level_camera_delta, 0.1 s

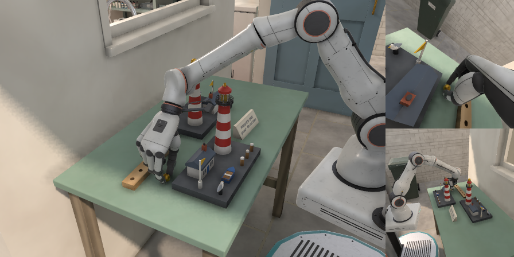R -96 643 797, 0 100 0, -51 0 -86, 8, tips 21 45 176, 22 86 178, 9 62 96, -13 57 85, -30 57 77. Base. Camera 666, -1 51 86, 100 2 0

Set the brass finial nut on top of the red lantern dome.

R500497500500500500492t501509498i501493497m500500496r499501496l500501497 B500500500
